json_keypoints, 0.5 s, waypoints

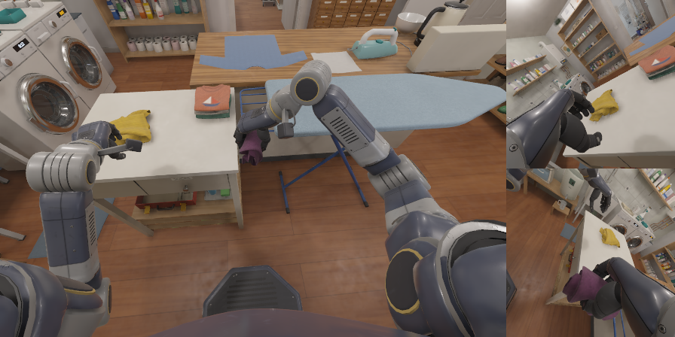R 457 -30 356, 0 0 -100, 33 94 0, 28, tips 15 25 124, 21 68 125, 4 68 125, -13 63 122, -28 66 109. L 485 344 366, 40 14 -91, -85 -31 -42, 40, tips 15 -19 124, 21 -74 125, 4 -75 125, -13 -75 122, -27 -77 109. Base. Camera 105 -5 770, 56 -4 -83, -8 -100 0
{"right": {"points": [457.2, -30.2, 475.9, 449.1, -53.1, 356.0, 464.8, -7.7, 355.9], "thumb": [15.2, 25.1, 124.0], "index": [21.3, 67.6, 125.3], "middle": [3.9, 68.5, 125.2], "ring": [-12.9, 63.4, 121.7], "little": [-28.0, 65.7, 109.5]}, "left": {"points": [437.3, 326.9, 474.4, 459.0, 334.6, 352.8, 510.5, 353.5, 378.3], "thumb": [15.0, -19.1, 124.1], "index": [21.0, -74.5, 125.5], "middle": [4.2, -74.7, 125.4], "ring": [-12.9, -74.6, 121.9], "little": [-27.2, -76.8, 109.0]}, "base": [0.0, 0.0, 0.000]}

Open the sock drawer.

{"right": {"points": [457.1, -29.9, 476.1, 449.3, -52.1, 356.1, 464.5, -8.1, 356.0], "thumb": [14.7, 26.1, 123.8], "index": [21.4, 67.2, 125.0], "middle": [3.8, 68.4, 125.2], "ring": [-12.8, 63.5, 121.5], "little": [-27.8, 65.4, 109.4]}, "left": {"points": [437.2, 327.2, 474.4, 459.0, 334.9, 352.8, 510.4, 353.7, 378.2], "thumb": [14.9, -19.2, 124.1], "index": [20.9, -75.0, 125.5], "little": [-27.2, -76.3, 109.0]}, "base": [-12.0, 24.5, 0.000]}
